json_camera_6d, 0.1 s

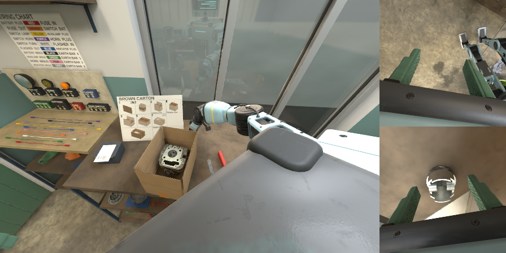R 26 49 881, -20 66 73, -50 57 -65, 78. L -444 261 279, 2 74 67, 99 -8 7, 70. Base. Head -35 42. Camera 661, 0 -75 -66
{"right": {"position": [0.026, 0.049, 0.881], "rotation": [0.846, 0.488, -0.214, -0.496, 0.575, -0.651], "gripper": 0.078}, "left": {"position": [-0.444, 0.261, 0.279], "rotation": [-0.102, -0.662, 0.742, 0.995, -0.081, 0.065], "gripper": 0.070}, "base": [0.000, 0.000, 0.000], "head": [-0.610, 0.726]}

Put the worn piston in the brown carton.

{"right": {"position": [0.023, 0.059, 0.894], "rotation": [0.846, 0.489, -0.212, -0.496, 0.577, -0.649], "gripper": 0.078}, "left": {"position": [-0.444, 0.261, 0.279], "rotation": [-0.102, -0.663, 0.742, 0.995, -0.081, 0.065], "gripper": 0.070}, "base": [0.000, 0.000, 0.000], "head": [-0.609, 0.727]}
